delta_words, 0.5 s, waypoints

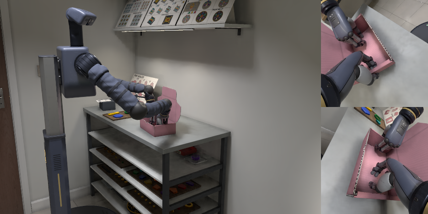R -2 589 1811, 1 100 1, -19 -1 98, 21, tips 14 28 124, 23 64 125, 6 64 125, -10 40 66, -21 39 59. L -74 578 1959, -13 96 25, -45 -28 85, 5, tips 15 -34 123, 22 -55 122, 6 -55 121, -10 -45 58, -22 -42 51. Base. Camera 1457, 0 23 97, 100 0 0

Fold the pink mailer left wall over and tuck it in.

R down 12 near 4 tipaway 0 open 2t501498501i501500499m500500500r500500500l500500500 L up 4 away 3 tipnear 14 ccw 1 tipright 7 close 5t501485494i500498501m500497501r500500500l500500500 B500500500
